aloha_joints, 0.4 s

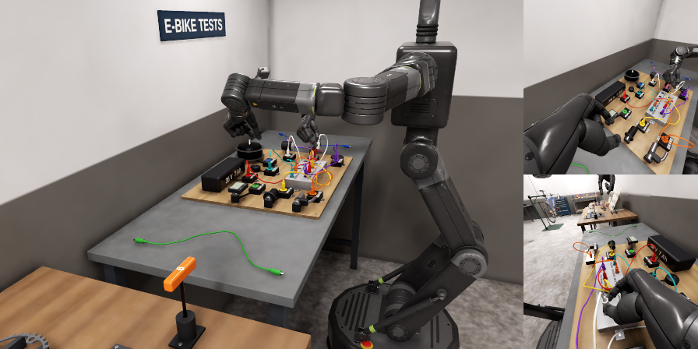R joints 52 46 -66 90 114 -68 -22, 369 -116 949, -59 26 -76, 44 90 -3, 0, tips 14 37 125, 16 59 126, 6 45 62, -11 43 56, -22 42 51. L joints 77 76 -74 77 133 -75 -24, 436 397 1113, -29 -50 -82, -86 51 0, 11, tips 15 -29 125, 15 -66 126, 6 -43 74, -10 -40 66, -22 -39 59. Torso joints 389. Base. Camera -10 1461 1421, 35 -87 -35, -93 -36 -2
[1.351, 1.333, -1.300, 1.345, 2.318, -1.308, -0.410, 0.11, 0.015, -0.029, 0.125, 0.015, -0.066, 0.126, 0.006, -0.043, 0.074, -0.010, -0.040, 0.066, -0.022, -0.039, 0.059, 0.903, 0.805, -1.153, 1.576, 1.995, -1.186, -0.387, 0.00, 0.014, 0.037, 0.125, 0.016, 0.059, 0.126, 0.006, 0.045, 0.062, -0.011, 0.043, 0.056, -0.022, 0.042, 0.051, 0.389, 0.000, 0.000, 0.000]

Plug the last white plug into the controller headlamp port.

[1.352, 1.331, -1.299, 1.341, 2.317, -1.311, -0.410, 0.11, 0.015, -0.028, 0.125, 0.015, -0.065, 0.125, 0.006, -0.043, 0.074, -0.010, -0.040, 0.066, -0.021, -0.039, 0.059, 0.932, 1.164, -1.117, 1.996, 1.726, -0.965, -0.163, 0.00, 0.016, 0.052, 0.119, 0.018, 0.044, 0.121, 0.006, 0.045, 0.063, -0.011, 0.043, 0.055, -0.022, 0.042, 0.051, 0.388, 0.000, 0.000, 0.000]
